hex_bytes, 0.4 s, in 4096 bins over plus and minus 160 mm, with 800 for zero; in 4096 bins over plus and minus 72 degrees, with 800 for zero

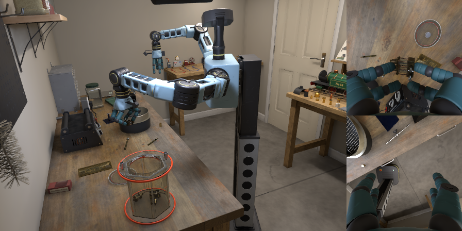R -123 343 1680, 1 100 0, 10 0 100, 112, tips 19 -66 131, 19 66 131, -19 66 131, -19 -66 131. L -238 442 1007, -2 100 4, -64 2 -76, 28, tips 19 22 108, 19 -23 109, -19 -14 105, -19 14 105. Base. Camera 642, -2 38 93, 100 6 0

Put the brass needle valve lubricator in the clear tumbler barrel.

7FF7F77FD800800800000800800800800800800800800800800800800CACBC372B7F880E73EE1E800800800800800800800800800800800800800800800
